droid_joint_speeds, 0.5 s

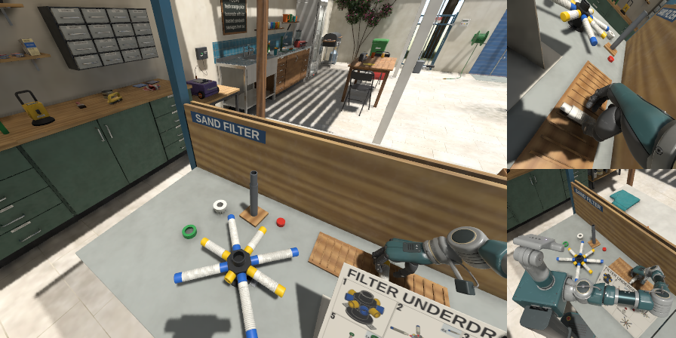R joints 92 92 -127 86 140 -45 -91, 375 -471 57, 0 0 -100, 62 78 0, 29, tips 14 25 124, 24 69 125, 6 69 125, -10 40 66, -21 39 59. Torso joints 809. Base. Camera 137 -19 684, 79 -11 -61, -14 -99 0

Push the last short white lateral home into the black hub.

[-0.12, -0.12, -0.08, -0.10, 0.28, 0.11, -0.25, 0.70, 0.000, 0.000, 0.000, 0.000, 0.000, 0.000, 0.000, 0.000, 0.000, 0.000, 0.000, 0.000, 0.000, 0.000, 0.000, 0.000, 0.000, 0.000, 0.000]
